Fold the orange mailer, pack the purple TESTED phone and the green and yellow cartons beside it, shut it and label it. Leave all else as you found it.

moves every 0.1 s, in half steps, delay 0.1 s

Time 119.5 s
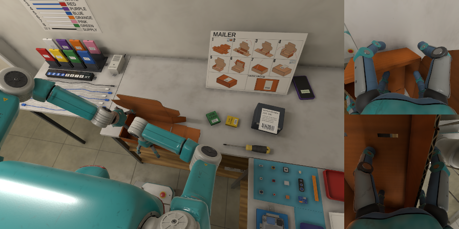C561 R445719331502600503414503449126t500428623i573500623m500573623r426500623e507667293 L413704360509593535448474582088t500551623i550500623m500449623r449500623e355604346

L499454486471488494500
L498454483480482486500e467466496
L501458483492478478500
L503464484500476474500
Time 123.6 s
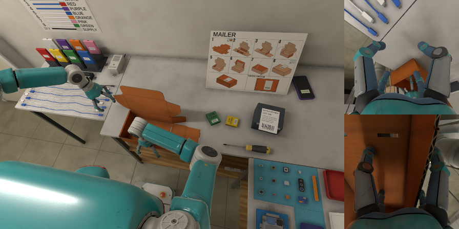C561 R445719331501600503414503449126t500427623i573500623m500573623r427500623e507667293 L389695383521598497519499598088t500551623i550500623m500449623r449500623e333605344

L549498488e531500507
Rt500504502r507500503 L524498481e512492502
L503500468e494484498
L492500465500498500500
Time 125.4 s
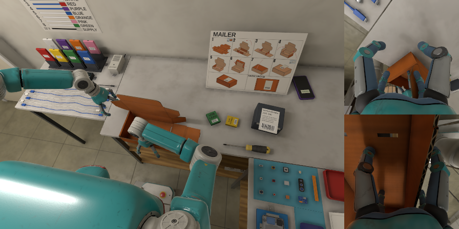C561 R445719332501600503414503449126t500427623i573500623m500573623r427500623e507667293 L396695372521598500511498599088t500551623i550500623m500449623r451500623e333599344

L529502443498466499500e533468501
L541498456497470500500r495500500e547468503
L554494469497476500500r492500499e553484505
L560492484500478500500r489500499e553492505
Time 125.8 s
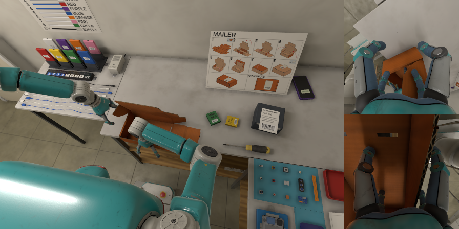C561 R445719332501600504414503449126t500427623i573500623m500573623r427500623e507667293 L402696362520598504487499599088t500551623i550500623m500449623r457500624e341594344

L558492496500476500500r488500499e554494503
L553494508500476500500r489500499
L547496518500478500500r491500499
L534496525500488500500
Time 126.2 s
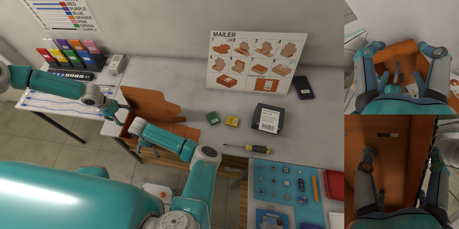C561 R445719332501600504414503449126t500427623i573500623m500573623r427500623e507667293 L413695361519598508469499595088t500551623i550500623m500449623r449500623e351594345

L523498529500496500500
L514500527
L509502520r497500500
L504500511
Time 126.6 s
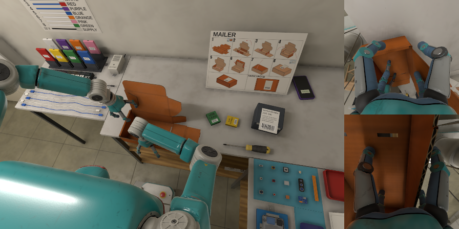C561 R445719332501600504414503449126t500427623i573500623m500573623r427500623e507667293 L417694366519598509466499594088t500551623i550500623m500449623r447500623e353596345

Lr497500500
Rt500504501 Lr498500500
Rt500504502 L500500500
L487500481500506500500
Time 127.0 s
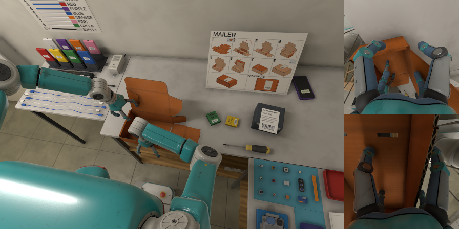C561 R445719332501600504414503449126t500427623i573500623m500573623r427500623e507667293 L417695367519598509466498594088t500551623i550500623m500449623r447500623e353596345

Rt500505502 L470498465500512500500r499500500
Rr508500503 L453498469500518500500e463480495
L446500487500524500500e457490496
L444502505499522502500r501500500
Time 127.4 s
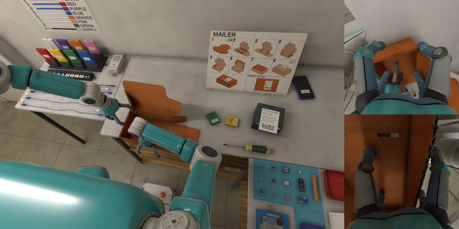C561 R445719332501600504414503449126t500427623i573500623m500573623r427500623e507667293 L408694361521598507479498598088t500551623i550500623m500449623r447500623e345593344

L445500520499516502500
L447500524500514500500r502500500
Rt500505502 L450500523500512500500r502500500
L467500515499508502500
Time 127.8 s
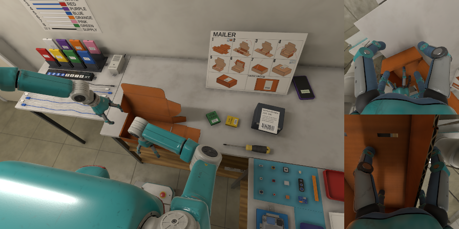C561 R445719332501600504414503449126t500427623i573500623m500573623r427500623e507667293 L396695365521598504490498599088t500551623i550500623m500449623r448500623e334595343

hold
Rt500506502r509500502
hold
L502500501500498500500t500504500i505500500m500495500r496500500
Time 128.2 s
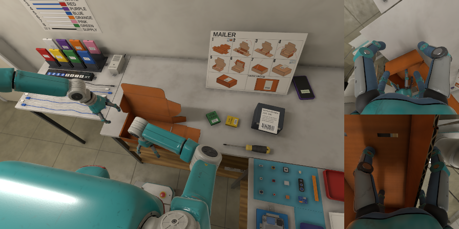C561 R445719332502600503414503449126t500427623i573500623m500573623r427500623e507667293 L395694365521598503491498600088t500551623i550500623m500449623r449500623e333595343

Rt500506503r509500503 L500498490500490503500t500511500i511500500m500489500r490500500
Rt500507503r509500504 L498496477498482506500e521476499
L495496465497474510500e527472499
R508520496 L495496459494468513500m500497500r497500500e527474499
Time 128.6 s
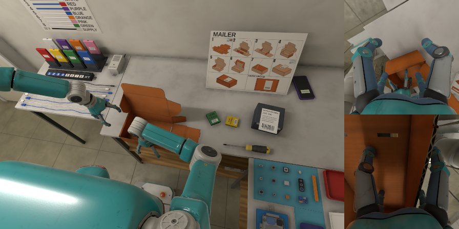C561 R445719332502600503414503449126t500427623i573500623m500573623r427500623e507667293 L394694360516599505479499598108t500561623i560500624m500440623r440500623e336591343

R507508495 L493496455494464513500
R507492495 L496496458494464513500
R505470494 L500496459495464512500
R501450493t500503501 L506496461495464509500
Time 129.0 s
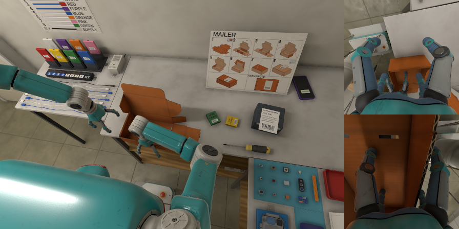C561 R446716331501600500414501449126t500433625i573500623m500573623r433500625e508666294 L393694351505600504453499589110t500562623i561500623m500438623r438500623e342586342

R501434496t500496499r497500499 L512496466496464507500
R510426498497498500500t500494498r493500498e518468522 L519498471496464505500e536494501
R537432502497492500500r493500497e543450523 L525500476497462503500
R565444507499484502500r495500498e570434516 L528500479497462503500
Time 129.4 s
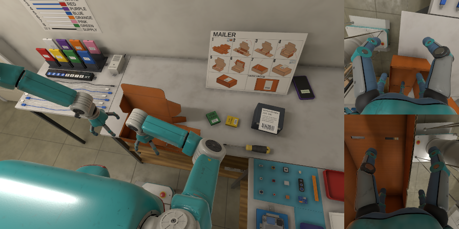C561 R449702331500600499416499446126t500429624i573500623m500573623r430500624e513659298 L397694345500600502431499572110t500562623i561500623m500438623r438500623e349585342

R583462509499478502500e581442499 L531500481497462503500
R592478511500476500500 L532502483499462502500
R595488511500476500500 L536502485500464500500
R595490514500474500500 L537500486500462500500
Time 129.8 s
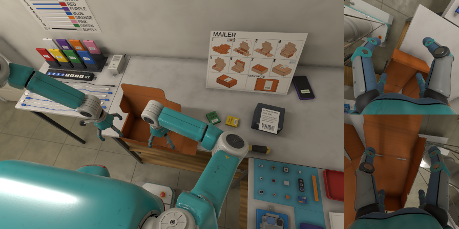C561 R468696334500600499426499432126t500428624i573500623m500573623r428500623e530649295 L404694342498600501413498550110t500562623i561500623m500438623r438500623e357586343

R597496518500474500500 L539500488500462500500
R596502522500474500500 L536502491500462500500
R592510529500472500500 L536502494500462500500
R587516536500472500500 L535502495500462500500e534508497
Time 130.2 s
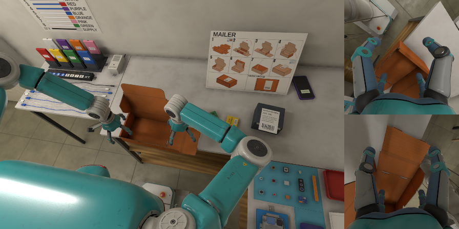C561 R489697339500600498442498419126t500428624i573500623m500573623r428500623e541643288 L412695340498600501403498523110t500562623i561500623m500438623r438500623e364588342

R582524542502472501500 L534502500500464500500e532506495
R577530548502472501500 L535502505501464498500e529508496
R569536552502474501500 L534502510500462497500e525514498
R564538555503474500500 L531502513498462499500e523514498
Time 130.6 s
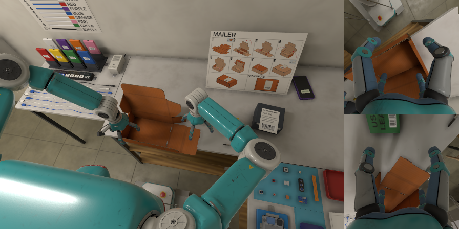C561 R506704349499600498459498409126t500428624i573500623m500573623r428500623e543641288 L420696341498600500400498494110t500562623i561500623m500438623r438500623e370590342

R551534548503478500500 L530502520500464500500
R542526537503482500500 L531502525500462500500
R531518525501486498500 L530502527500462500500
R522512518501492498500 L528502526500464500500
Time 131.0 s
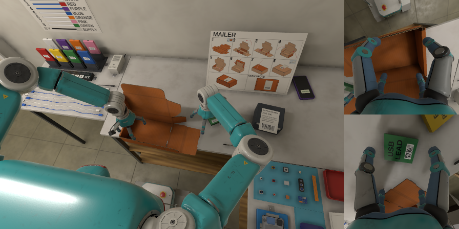C561 R516711358499600499473498404126t500428624i573500623m500573623r428500623e539642291 L426697347498600499406498466110t500562623i561500623m500438623r438500623e374594341

R511504509500496500500 L523500522500470500500
L519502518501476498500
L510516510501486498500
L505532504
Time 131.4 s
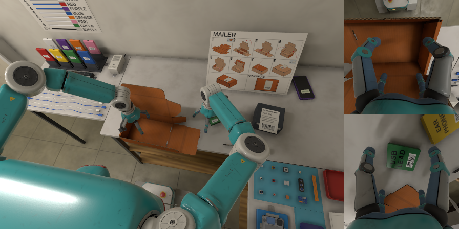C561 R517711359499600498474498403126t500428624i573500623m500573623r428500623e538642292 L430699351499600499414498450110t500562623i561500623m500438623r438500623e377598341

L502542501e514530499
L500548500
L498550499
L498552499
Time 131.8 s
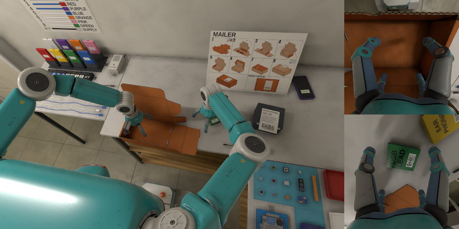C561 R517711359499600498474498403126t500428624i573500623m500573623r428500623e538642292 L431710351499600499414498450110t500562623i561500623m500438623r438500623e380606341

L500544500
L500534497
L498524499
L498518499
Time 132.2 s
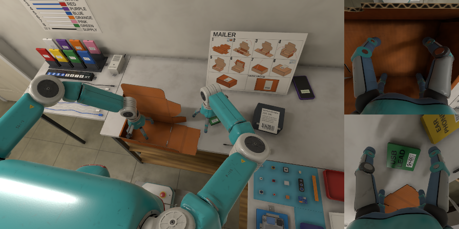C561 R517711359499600498474498403126t500428624i573500623m500573623r428500623e538642292 L430718351499600499414498450110t500562623i561500623m500438623r438500623e381613341

L501514498
L500512497
L498516496e511514496
L498520496
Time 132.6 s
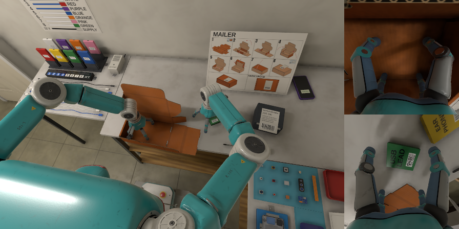C561 R517711359499600499474498403126t500428624i573500623m500573623r428500623e538642292 L431720351500600500413500450109t500562623i561500623m500439623r438500623e381614340

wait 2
L498520496m500499501
Lr500500501
Li501500501m500498501
R503500503
hold
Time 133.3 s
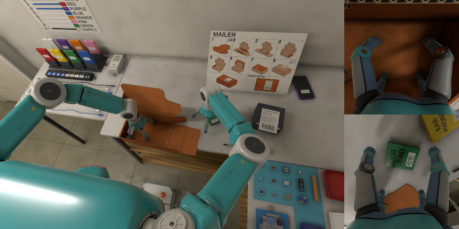C561 R517711359499600499474498403126t500428624i573500623m500573623r428500623e538642292 L431720351500600500413500450110t500562623i561500623m500439623r438500623e382614340

Li501500500
R500498500
Lm500497500
L498522496
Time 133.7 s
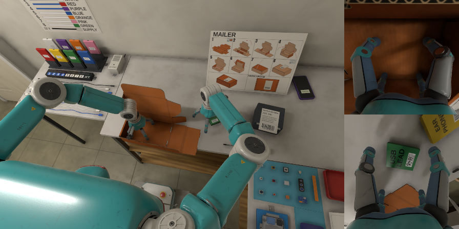C561 R517711359499600499474498403126t500428624i573500623m500573623r428500623e538642292 L431720351500600500413500450110t500562623i561500623m500439624r438500623e382614340

L494524495m500497499
L492526494
hold
Lt500499500
L492526494497500503500i501500501m500497500
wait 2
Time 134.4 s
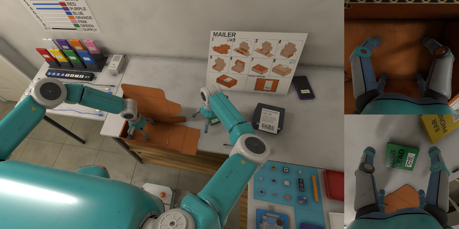C561 R517711359499600499474498403126t500428624i573500623m500573623r428500623e538642292 L431720351500600500413500450111t500562623i562500623m500438623r438500623e382614340

R471502535
R442504561
R434508536 L492528494
R446512497 Lm500501500
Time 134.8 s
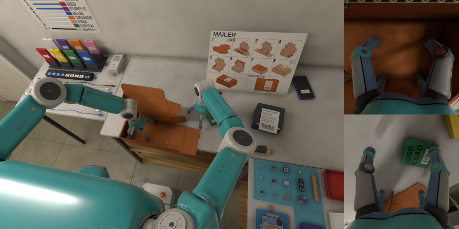C561 R508712366499600498474498403126t500428624i573500623m500573623r428500623e528643299 L431720352500600500413500450112t500561623i562500623m500436623r438500623e382614340

R459510474 Lt500500501i501500501
R467504468
R490498455 Lm500502500r500500502
R509496442
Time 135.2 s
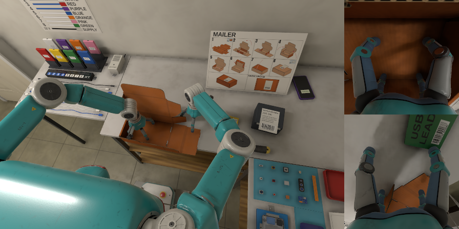C561 R501714359499600499474499403126t500428624i573500623m500573623r428500623e532646295 L431720352499600500413499450112t500561624i562500623m500436623r438500623e382614340

R505498437 Lt500500499m500503500
R487500437
R469500443 Lm500501500r500500501
R460502451499502502500
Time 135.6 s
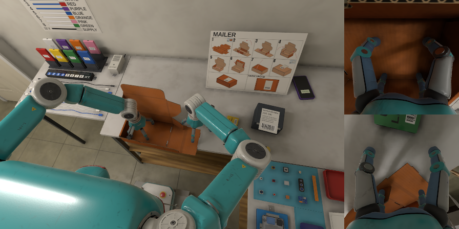C561 R499713346500600499474499403126t500428624i573500623m500573623r427500623e540647287 L431720351499600500413499450109t500561623i562500623m500439623r438500624e382614340

R456504466499508502500
R459502477500516500500
R460502483500520500500
R463502485499520502500
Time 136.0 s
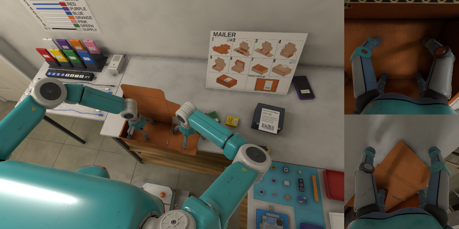C561 R490714339499600500464500407126t500428624i573500623m500573623r428500623e539650286 L431720351499600500413499450110t500561623i562500623m500439623r438500624e382614340

R461502491499522502500
R460500498498522499500 Lr499500500
R462498502498522499500r498500499
R461500504500522500500
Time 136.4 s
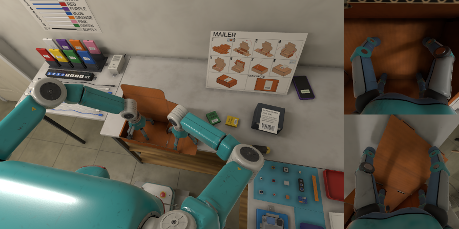C561 R482715338499600499449499414126t500428624i573500623m500572623r428500624e534653288 L431720352499600500413499450110t500561623i562500623m500439623r438500623e382614340

R461500509500524500500 Li501500501
R465500518500524500500
R474500522500514500500
R486500520500504500500
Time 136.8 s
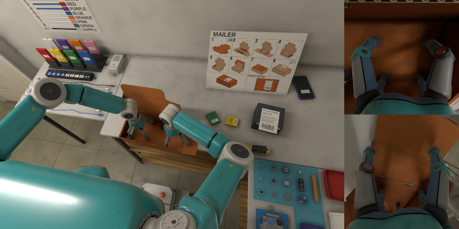C561 R474715341499600500436499423126t500428624i573500623m500572623r428500623e528655291 L431720352500600500413500450110t500561623i562500623m500439623r438500623e382614340

R495500512r497500499
R499494504
R505470497
R510444488 Lm500500501
